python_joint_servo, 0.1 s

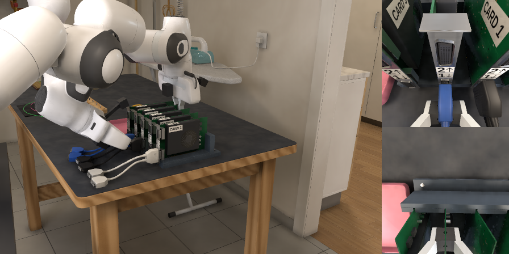R joints 35 62 10 45 -11 69 -145, 689 153 117, 7 3 -100, 14 -99 -2, 1. L joints 0 19 36 145 -123 52 -29, 495 121 42, 82 12 -56, 13 -99 -2, 14. Camera 187 -991 475, 41 85 -32, 91 -42 3
right.servo_j([0.611, 1.085, 0.173, 0.784, -0.184, 1.211, -2.533])
right.gripper.move(0.001)
left.servo_j([-0.009, 0.336, 0.633, 2.524, -2.150, 0.906, -0.503])
left.gripper.move(0.014)

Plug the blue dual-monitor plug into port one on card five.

right.servo_j([0.610, 1.081, 0.174, 0.794, -0.183, 1.212, -2.534])
right.gripper.move(0.000)
left.servo_j([-0.004, 0.336, 0.634, 2.529, -2.152, 0.918, -0.495])
left.gripper.move(0.000)
